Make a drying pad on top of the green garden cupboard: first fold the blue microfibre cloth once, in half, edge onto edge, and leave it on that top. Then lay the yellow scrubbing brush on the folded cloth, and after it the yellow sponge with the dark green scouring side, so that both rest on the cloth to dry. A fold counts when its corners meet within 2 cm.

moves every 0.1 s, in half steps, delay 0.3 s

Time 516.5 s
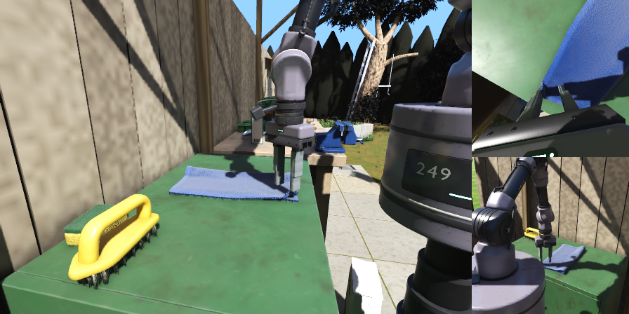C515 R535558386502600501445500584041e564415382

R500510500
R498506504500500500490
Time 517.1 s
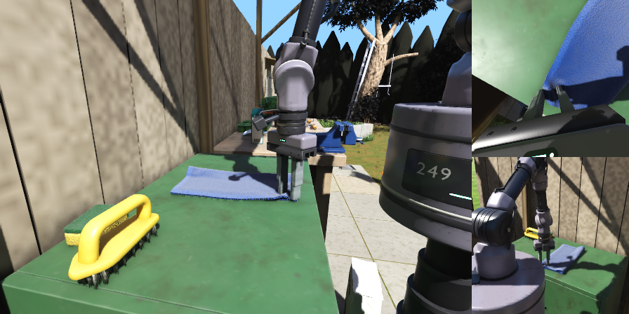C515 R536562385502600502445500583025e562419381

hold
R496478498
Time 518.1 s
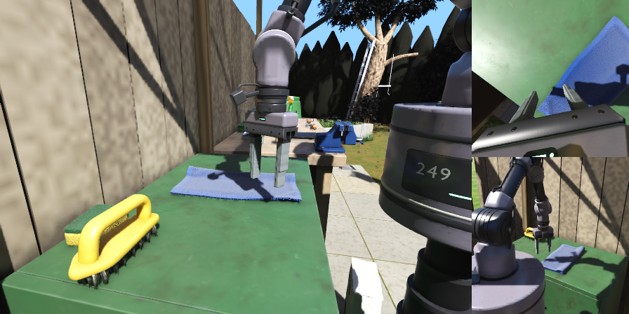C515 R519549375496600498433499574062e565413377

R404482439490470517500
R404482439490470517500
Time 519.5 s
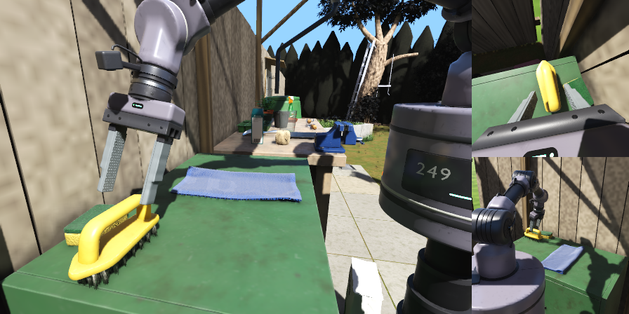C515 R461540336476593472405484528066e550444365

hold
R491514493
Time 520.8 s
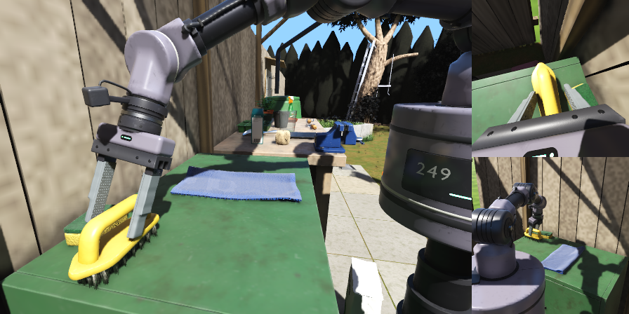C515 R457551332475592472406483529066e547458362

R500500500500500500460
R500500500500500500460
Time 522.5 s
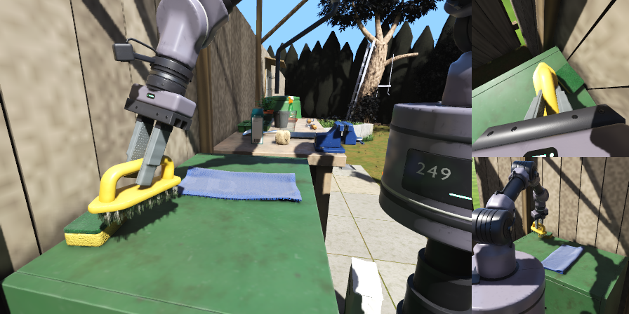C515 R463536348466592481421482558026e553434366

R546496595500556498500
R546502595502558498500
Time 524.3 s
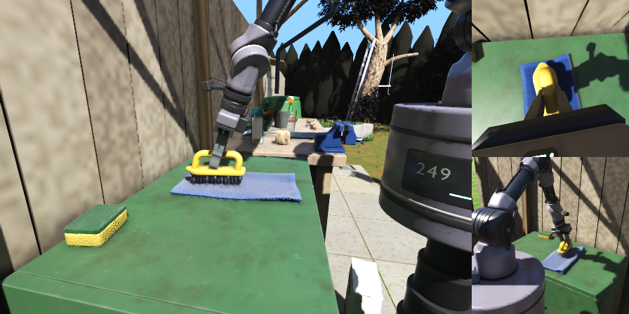C515 R490547405468593521516483597026e561421384

R500502500
R500502500
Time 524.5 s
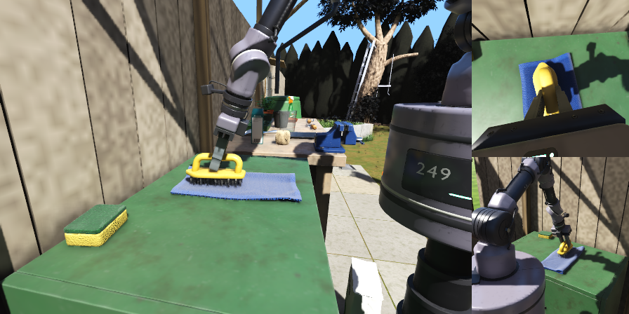C515 R490549405468592521516483597026e560422384

hold
hold
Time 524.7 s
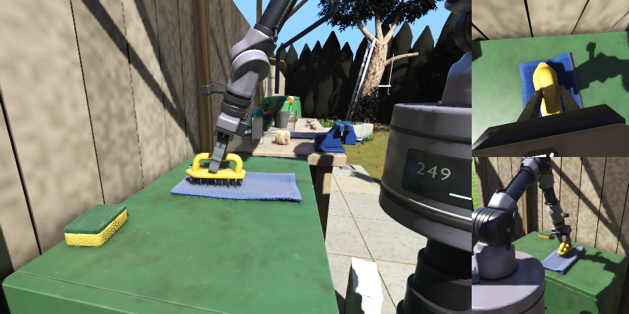C515 R490549404468592521516483597054e560422384

hold
R509474495
R512448484500500500540
R493448459498498504540
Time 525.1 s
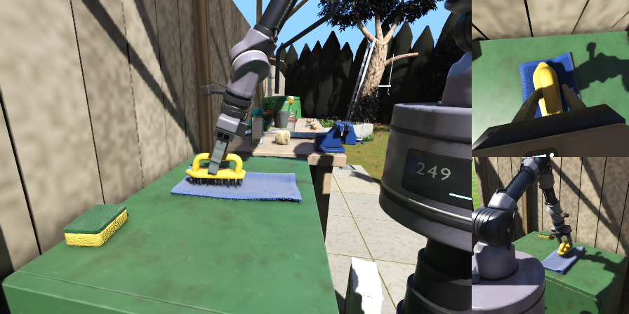C515 R490549404468592521516483597057e559422384

R464460436495498507540
R444476422495498509540
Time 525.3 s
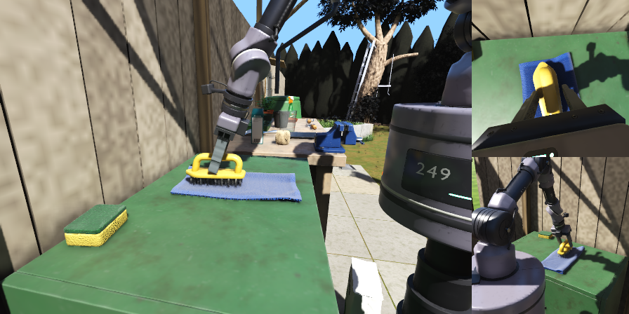C515 R491547404468592521516483597057e561420384

R433490415493496511530
R431498414494494513500
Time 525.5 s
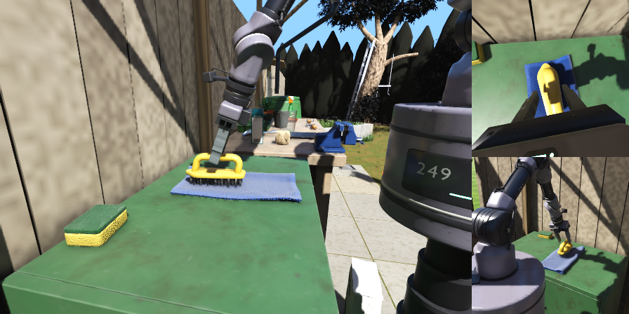C515 R491541400467592521515484597058e563416381

R429504414494494515500
R427508414492494515500
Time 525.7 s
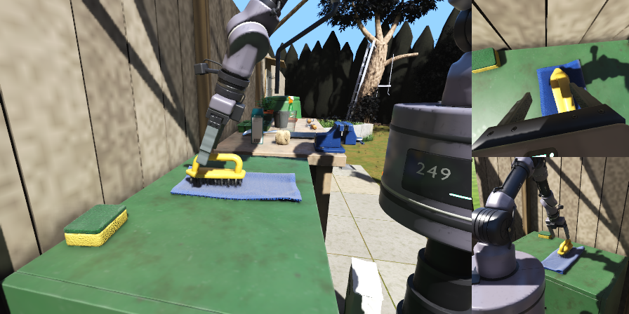C515 R485538391464591519515486598098e563416377

R427512416492494515500
R426518420492494515500
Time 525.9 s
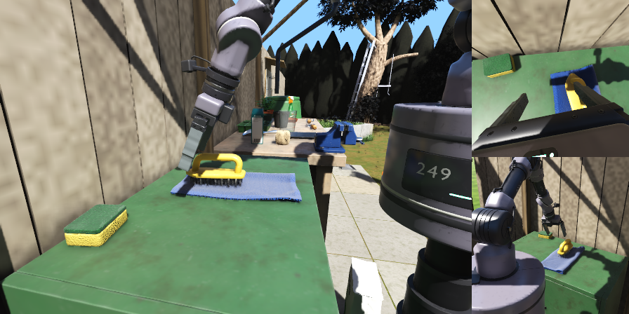C515 R477537382460590516514489598110e561419373

R426526422492494515500
R433534434494496515500
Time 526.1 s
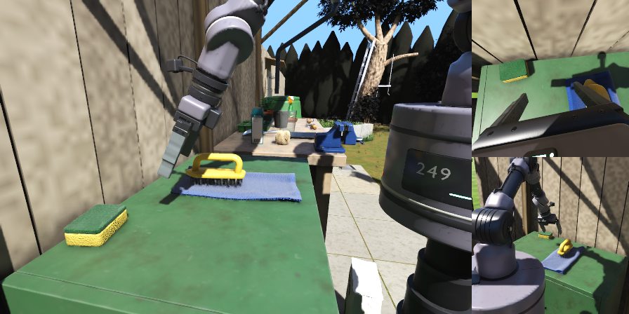C515 R471538375456589514513491599110e558424368

R443538448495496513500
R458540467
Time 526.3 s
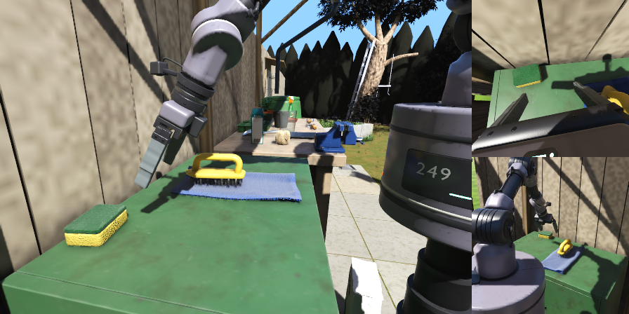C515 R461540363450586510511495599110e555430365

R472536483498498504500
R485522496498498504500
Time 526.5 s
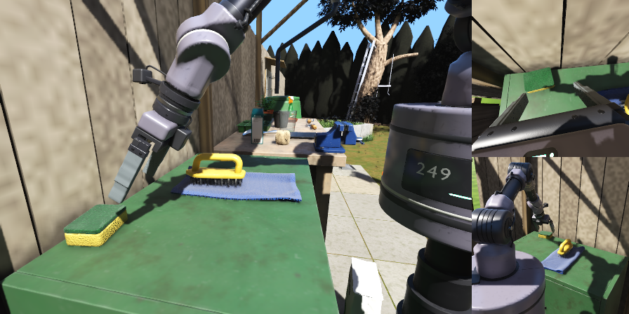C515 R454544355446584507510498599110e553437361

hold
R498500502
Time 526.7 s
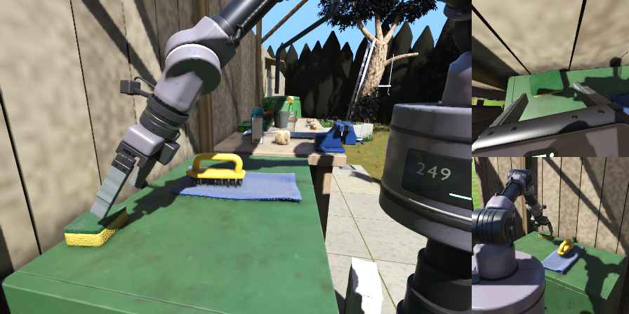C515 R449548351444583506509499600110e550444359

hold
R498504500
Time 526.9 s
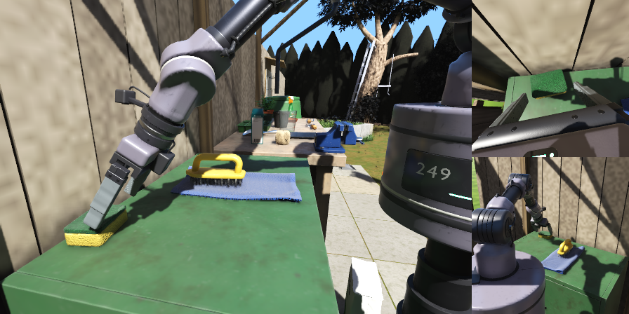C515 R448551350443582505509500600110e550448359

R490512497
R479522496
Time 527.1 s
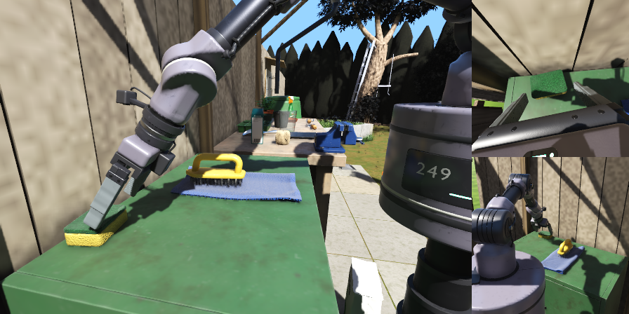C515 R448551351443582505508500600110e550448359

R476532499
R476532501
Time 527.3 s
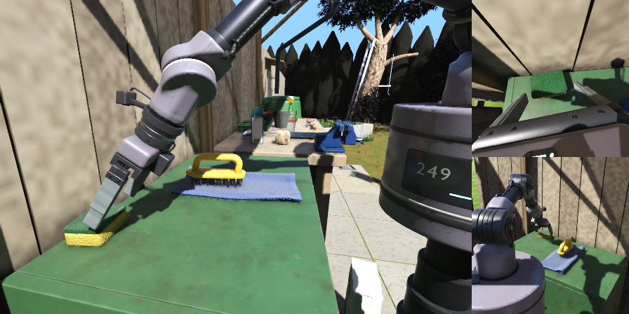C515 R447551351443582505508500600110e549448359

R480526502
R484520502
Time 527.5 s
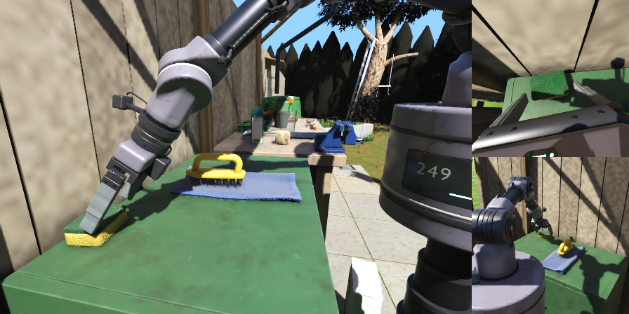C515 R446553350443582505508500600110e549453359

R492512501
hold
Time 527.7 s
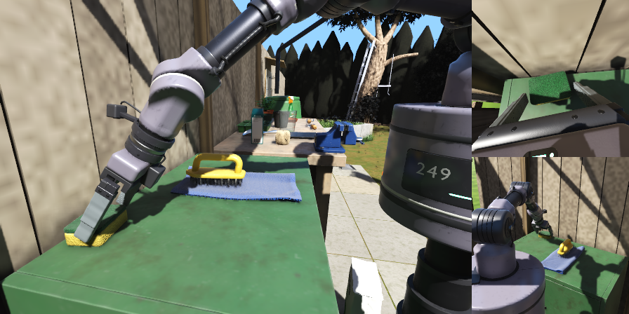C515 R443557350443582505508500600110e548459359

hold
R500500500500498500464
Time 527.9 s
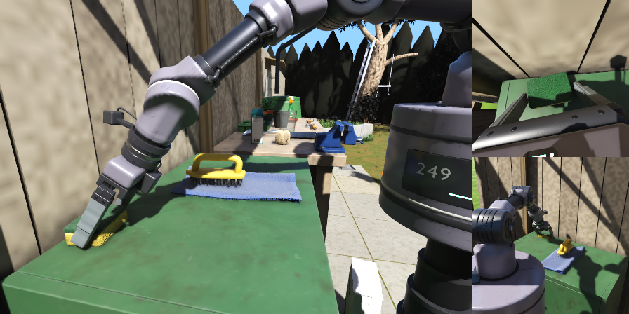C515 R441560350443582505508500600110e547463359

hold
hold
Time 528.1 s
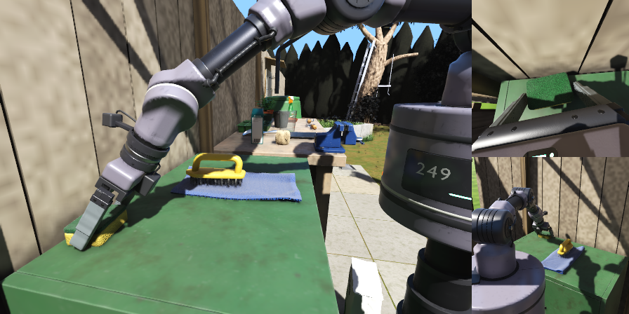C515 R441560350443582505508500600110e547464359

hold
hold
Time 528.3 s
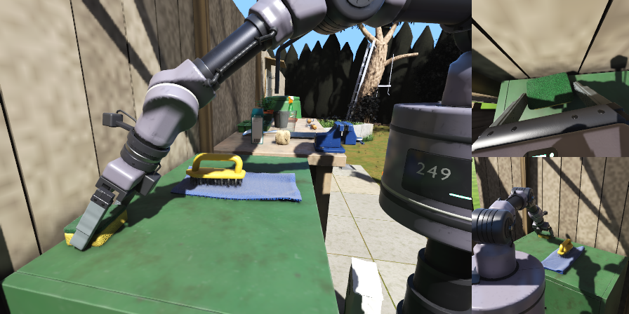C515 R441560350443582504508500600110e547464359

hold
R500496500
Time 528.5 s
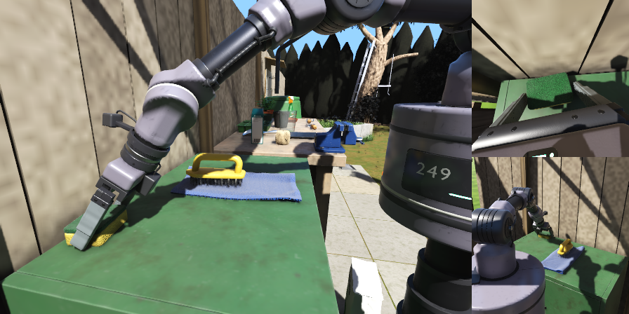C515 R441560350443582504507500600104e547464360

R500472500500498500500
R502446500500492500500
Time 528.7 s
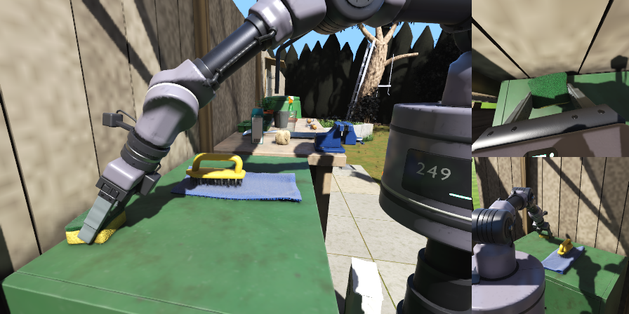C515 R441560350443582504507500600076e547464360

R515424506500484500500
R528410513500476500500
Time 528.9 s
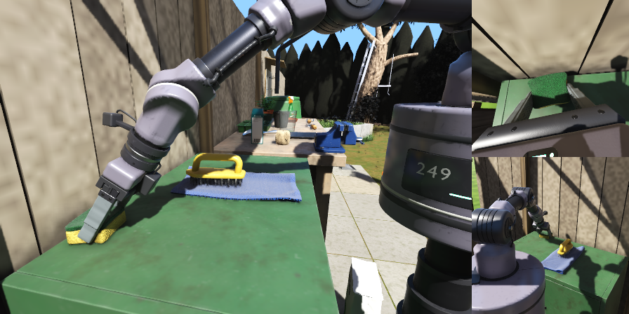C515 R441560350443582504507500600076e547463360

R545412523500470498500
R558422531500466498500
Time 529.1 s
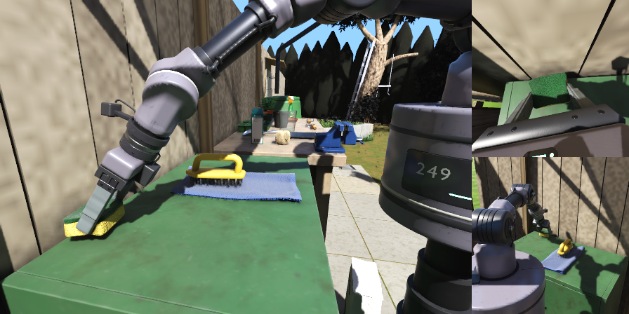C515 R441554350443582503505500600076e548458360

R569436538500464498500
R576450541500462498500
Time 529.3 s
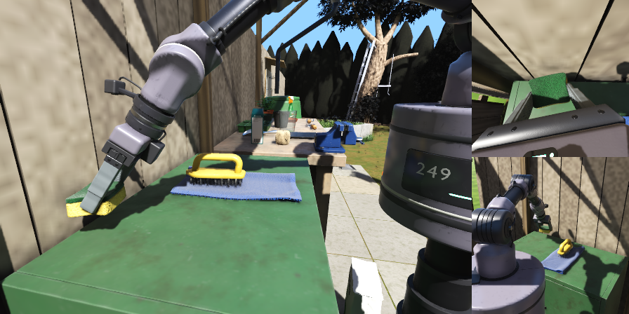C515 R443544352442581498496500600076e550445363

R580462543500462498500
R582470542500462498500
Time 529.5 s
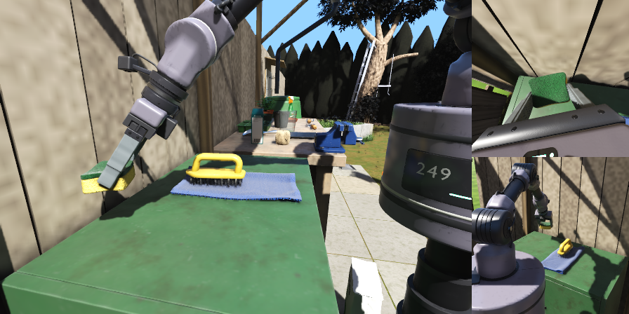C515 R450535355443581490483500599076e553433368

R582478542500462498500
R584486542498462498500
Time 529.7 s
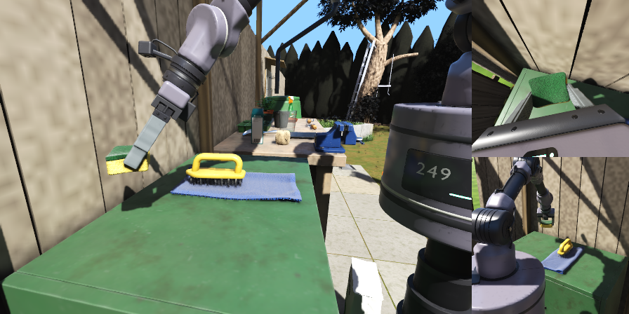C515 R458529360445582483469499595076e558424373

R584494544498464498500
R584498544500464498500
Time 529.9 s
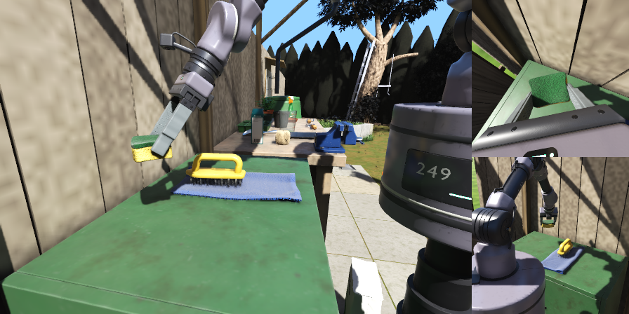C515 R467526364448582475456499590076e562417378

R584504544500462498500
R586512544500462496500
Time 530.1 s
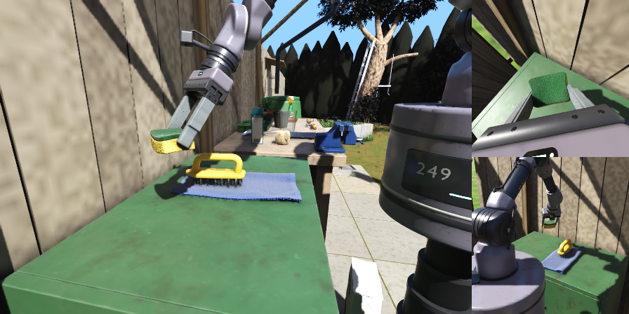C515 R476524369451581468444499583076e566413384

R586518546500462496500
R586524548500462498500
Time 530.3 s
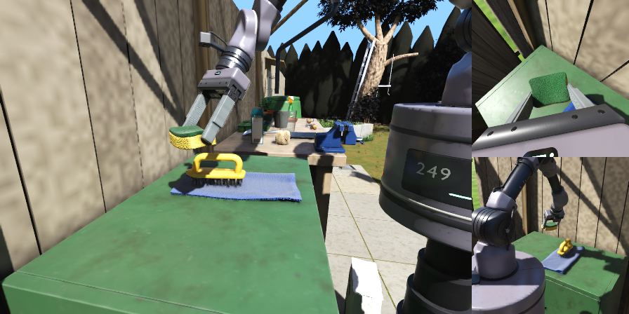C515 R485523374456581462433499575076e569410388

R586534548500462498500
R586544546500462498500
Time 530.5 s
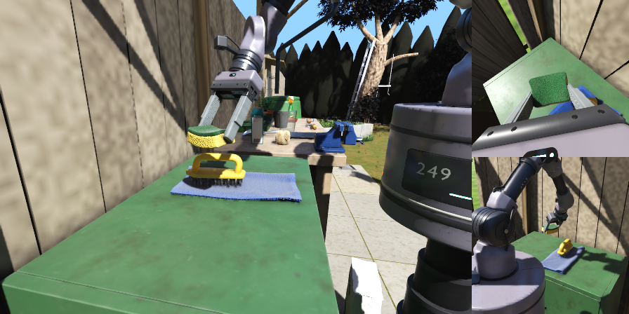C515 R494524379462581456423499564076e572410393

R580558543500464498500
R571570538502466498500
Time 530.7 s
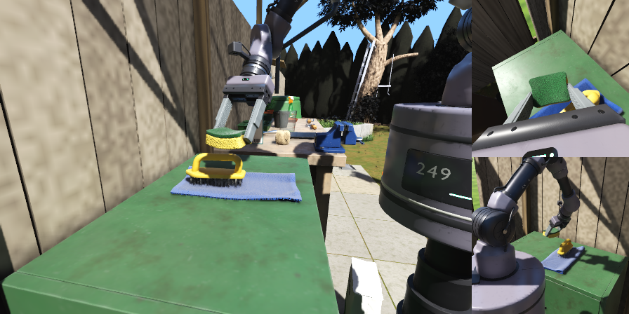C515 R504527385469581451415499553076e573410399

R556574529502470498500
R539574519500476498500
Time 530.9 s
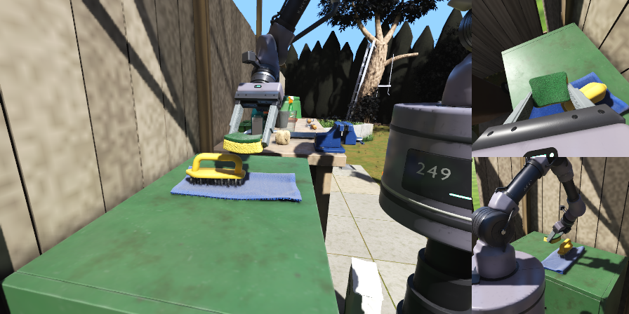C515 R513531390476581447408499540076e573412404

R522564511502484498500
R511548505502492500500
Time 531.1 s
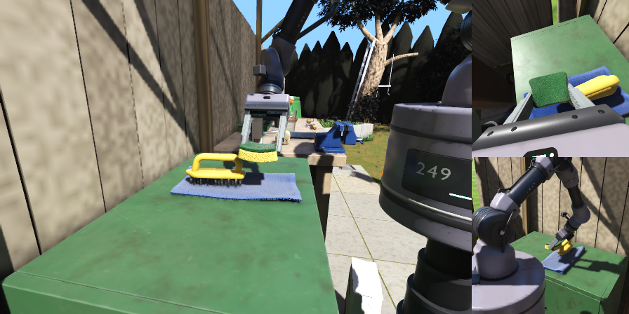C515 R521539394483582445404499528076e572417409

R504526502
hold
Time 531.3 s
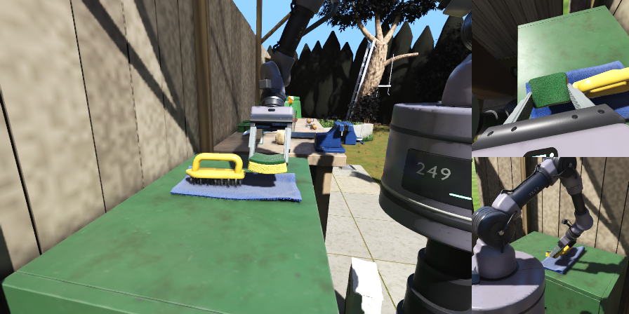C515 R525545396487581443402499521076e569424413

hold
hold
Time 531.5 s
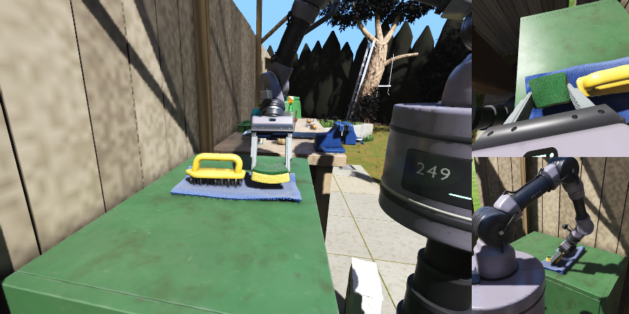C515 R527552397491581443401499515076e567428415

R504510500
R508520499502500498500
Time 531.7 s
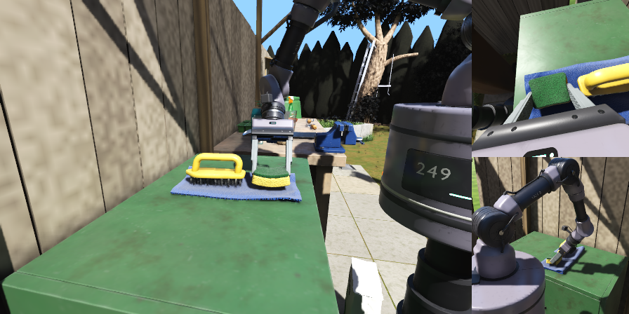C515 R527553397491582443401499515076e567429415

R504522500
R500518500500500500525
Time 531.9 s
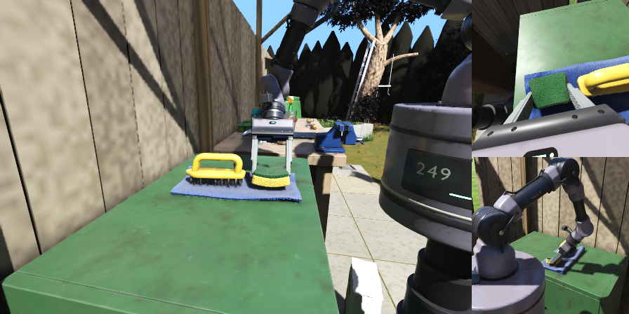C515 R527554397491582443401499515076e567428415

R500510500500500500500
hold
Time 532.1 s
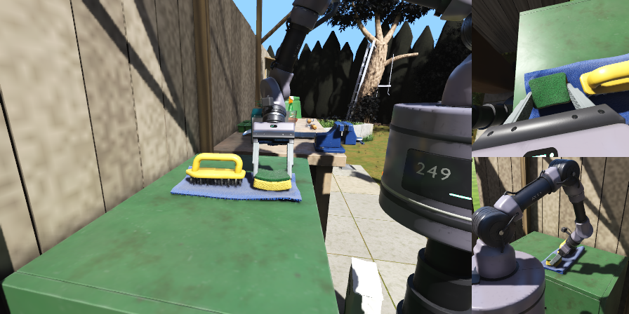C515 R528556397491582443401500515076e566430415

hold
hold
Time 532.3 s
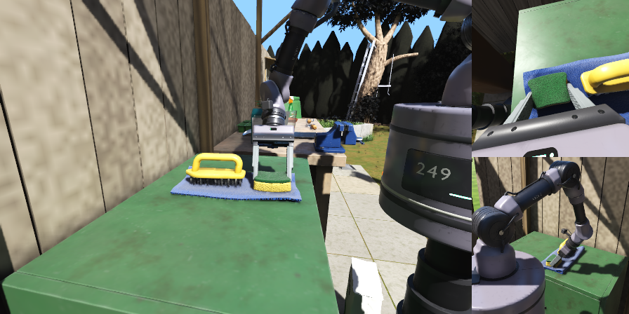C515 R528558397491582443401500515076e566431416

hold
hold
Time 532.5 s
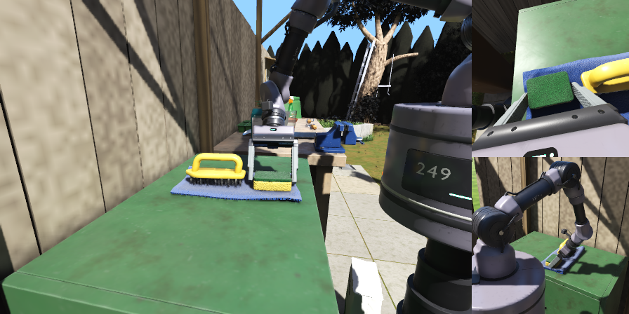C515 R528558397492582444401500515101e565432416

R501476508
R502450516
R505428524
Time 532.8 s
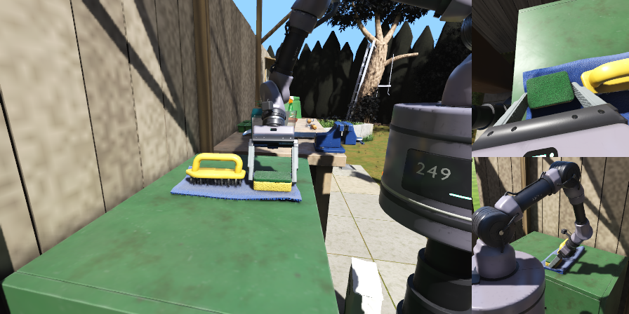C515 R528558397492582444401500515101e565432416

R508416529500500500510
R510412535
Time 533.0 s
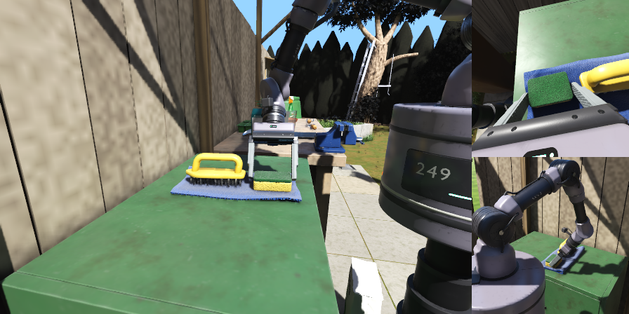C515 R528554398491582444401500515101e566430416

R511414541
R514420549
